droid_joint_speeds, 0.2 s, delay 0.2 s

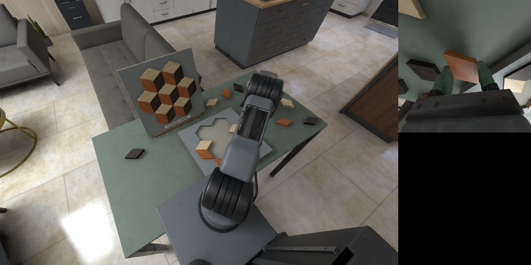R joints 56 62 66 0 52 -107, 386 -483 893, 0 0 -100, -78 62 0, 51. Torso joints 583. Base. Camera 1 127 1600, 48 -31 -82, -54 -84 0

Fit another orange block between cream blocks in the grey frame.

[-0.05, -0.42, 0.75, -0.03, -0.30, 0.76, 0.49, 0.000, 0.000, 0.000, 0.00]
